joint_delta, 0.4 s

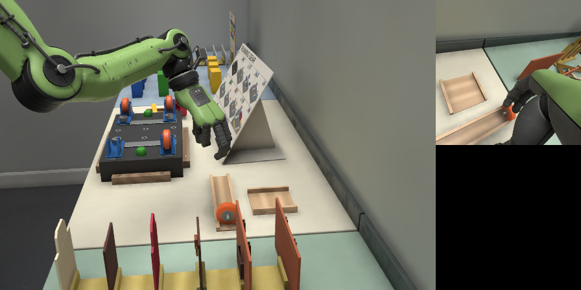R joints 12 29 83 -95 103, 461 -442 157, 17 13 -98, -27 -95 -17, 56, tips 15 11 124, 24 82 126, 6 82 125, -10 40 66. Torso joints 886. Base. Camera -324 -987 566, 76 51 -39, 54 -84 -3

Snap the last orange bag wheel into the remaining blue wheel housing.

R431535498647354499t500499500m500500500r500500500 B500500500
